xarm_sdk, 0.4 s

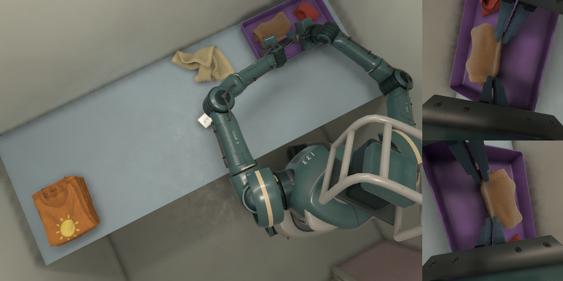R 626 -123 857, 46 33 -82, 83 17 53, 4. L 606 -30 856, 55 -19 -81, -83 -17 -53, 5. Base. Camera 129 351 2061, 13 -4 -99, -25 -97 0
right.set_servo_cartesian([626.3, -123.3, 856.8, 147.0, -11.0, 108.7])
right.set_gripper_position(34)
left.set_servo_cartesian([606.5, -29.6, 855.9, -147.1, -14.7, -87.8])
left.set_gripper_position(41)
base.move(0.0, 0.0, 0.0)

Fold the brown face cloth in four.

right.set_servo_cartesian([621.7, -124.5, 853.2, 149.2, -11.3, 108.3])
right.set_gripper_position(37)
left.set_servo_cartesian([601.5, -30.0, 852.2, -148.9, -15.2, -87.3])
left.set_gripper_position(37)
